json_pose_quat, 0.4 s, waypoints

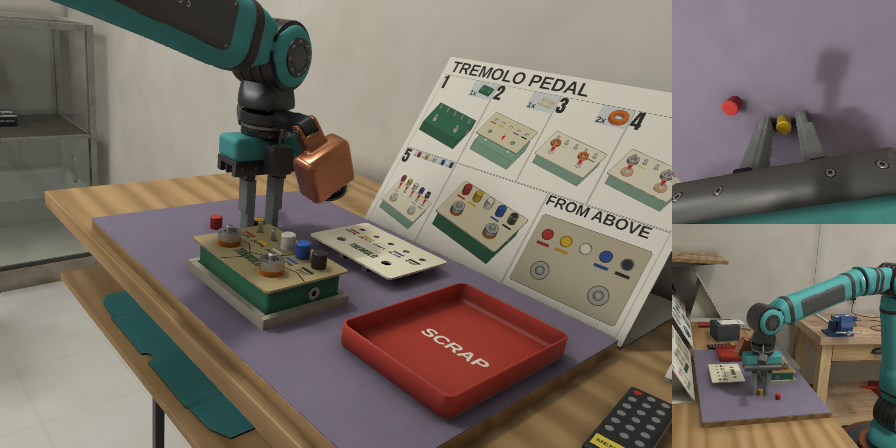R 679 305 33, 0 0 -100, 99 14 0, 28. Camera 354 -377 312, 52 78 -34, 85 -52 11
{"arm": {"position": [0.679, 0.305, 0.033], "rotation": [0.000, 0.656, 0.754, -0.003], "gripper": 0.028}}

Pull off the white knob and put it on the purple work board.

{"arm": {"position": [0.676, 0.287, 0.066], "rotation": [0.000, 0.656, 0.754, -0.002]}}
